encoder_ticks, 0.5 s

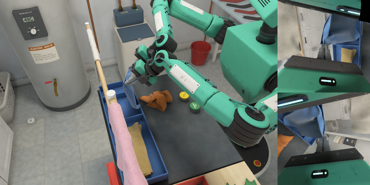R joints 118 28 -102 107 65 -94 10, 651 -135 254, 69 -32 -64, 59 -25 77, 3. L joints 109 22 -93 97 66 -62 -29, 695 -34 255, 70 -32 -64, -59 26 -77, 2. Torso joints 490. Base. Camera 828 675 923, -17 -68 -71, -96 29 -5
3392,2366,886,3269,2786,975,2160,3,3284,2304,993,3152,2796,1342,1713,2,490,0,0,2048

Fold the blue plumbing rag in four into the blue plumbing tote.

3397,2366,891,3261,2791,973,2151,0,3289,2303,999,3146,2806,1338,1704,0,490,0,0,2048
